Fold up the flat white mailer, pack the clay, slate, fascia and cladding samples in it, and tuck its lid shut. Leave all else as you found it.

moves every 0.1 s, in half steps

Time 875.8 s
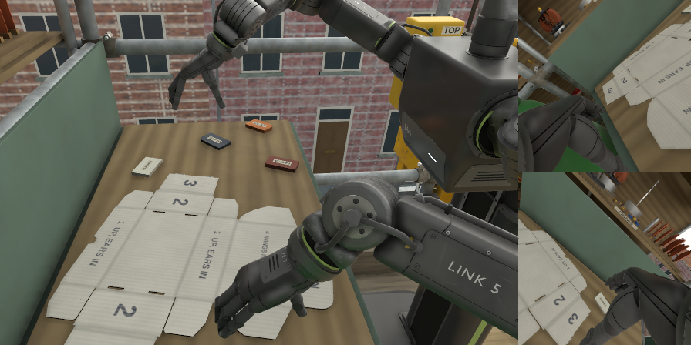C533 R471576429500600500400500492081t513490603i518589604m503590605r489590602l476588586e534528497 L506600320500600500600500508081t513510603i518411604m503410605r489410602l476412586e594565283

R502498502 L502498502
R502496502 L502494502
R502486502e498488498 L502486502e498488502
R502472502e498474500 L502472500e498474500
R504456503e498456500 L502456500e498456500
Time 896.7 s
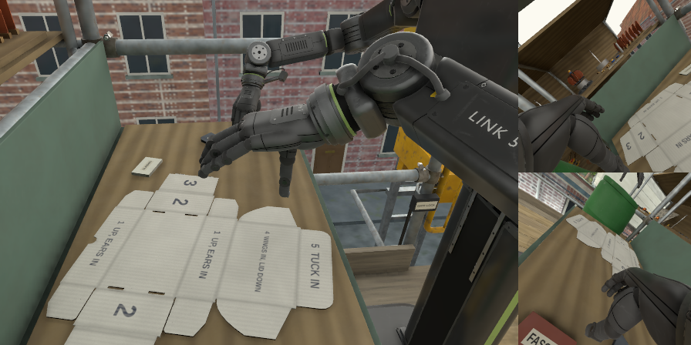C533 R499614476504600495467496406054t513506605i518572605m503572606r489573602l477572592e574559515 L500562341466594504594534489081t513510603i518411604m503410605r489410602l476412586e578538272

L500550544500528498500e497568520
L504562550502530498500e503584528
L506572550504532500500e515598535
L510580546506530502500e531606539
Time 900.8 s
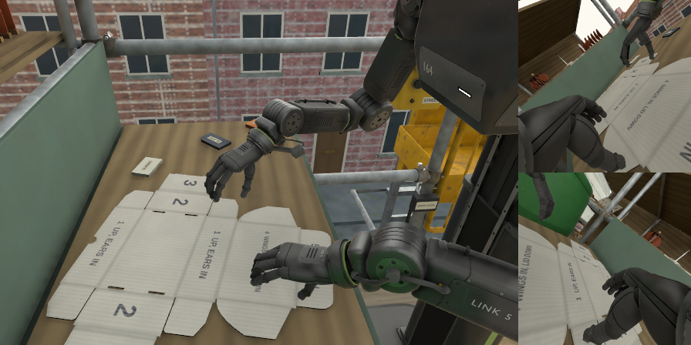C533 R489616403473594479427466441063t513501605i518577605m503577606r489578602l477578590e576595471 L514616346468594512587534466063t513498604i518423605m503423605r490422602l476421590e615583299

R502514502 L502514500
R504540506 L504540498
R504556506 L504554498
R504554506 L504552498
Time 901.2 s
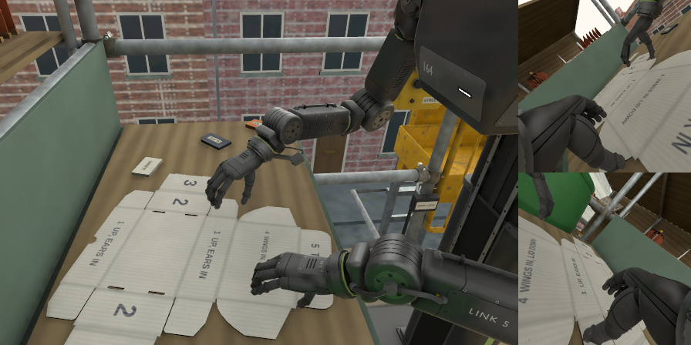C533 R489621403473594479427466441063t513501605i518577605m503577606r489578602l477578590e577595471 L514621345468594512587534466063t513498604i518423605m503423605r490422602l476421590e616583300

R504542504 L504540500
R504532504 L504532502
R502520502 L502522502
R502512502
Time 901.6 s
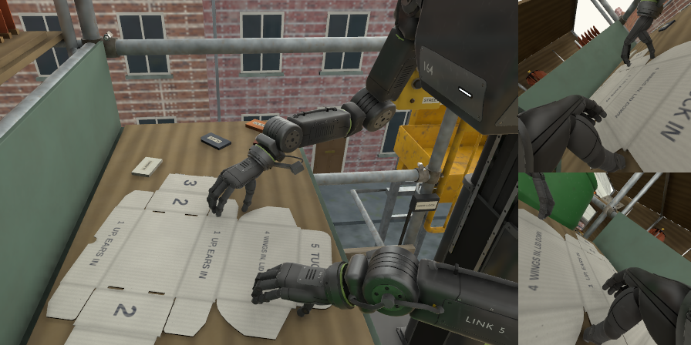C533 R490626404473594479427466441063t513502605i518577605m503577606r489578602l477578590e578595471 L515627345468594512587534466062t512498604i518423605m503423605r490422602l476421590e616584301

hold
hold
hold
R494506490 L494504506t501502500
R493504480498498500500 L488502512t501503500
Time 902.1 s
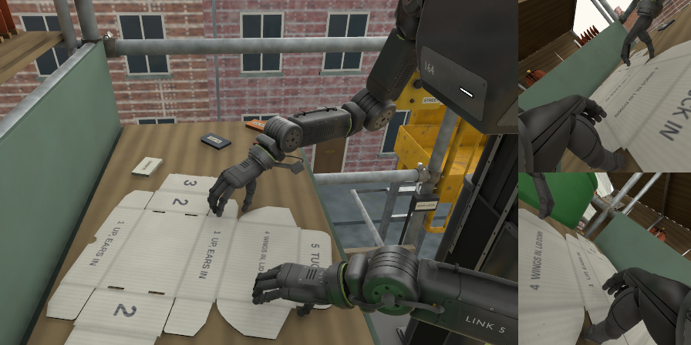C533 R490627404474594479427466441062t512502605i518577605m503577606r489578602l477578590e577595471 L515627345468594512588534465062t512497604i518423605m503423605r490422602l476421590e616584301

R489502474 L483502515502502500500
R491502470498496502500t502501500 L483500515t502501501
R499502474498496502500t505504501 L484500503502500500500t503498501
R513502478498494502500t505506501 L484502489502496502500t504495501
